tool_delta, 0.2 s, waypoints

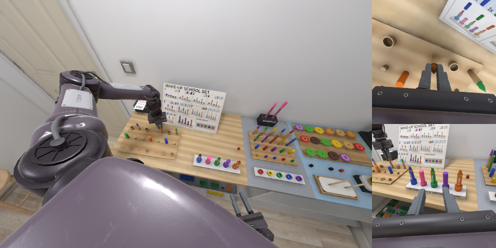R 224 628 75, -17 22 96, 99 0 17, 33. L -178 691 498, 1 100 -1, 99 -1 16, 10. Base. Head 34 53. Camera 771, 0 80 60, 100 0 0

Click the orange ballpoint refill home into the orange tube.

R500500500 L500500491500500500490 B500500500
